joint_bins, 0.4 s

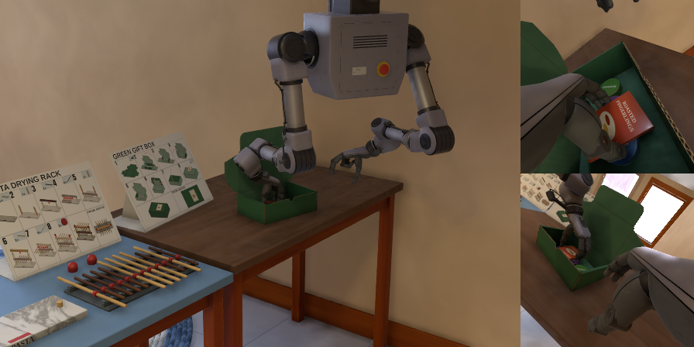R joints -36 3 127 49 -58 -53, 262 -135 931, 13 31 -94, 70 64 31, 74, tips 15 2 125, 25 91 125, 5 92 125, -11 40 66, -27 38 59. L joints -12 -5 100 34 -77 -70, 326 130 837, -4 -7 -100, -42 91 -5, 73, tips 15 -3 124, 24 -90 125, 5 -91 125, -15 -91 122, -36 -84 110. Torso joints 624. Base. Camera -1968 1242 1707, 87 -40 -28, -42 -91 0

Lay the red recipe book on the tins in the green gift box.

128 128 128 128 128 128 197 128 128 128 128 128 128 128 128 128 128 128 128 128 128 128 128 128 128 128 128 128 217 128 134 128 129 123 128 128 123 128 127 123 128 127 124 128 128 128 128 128
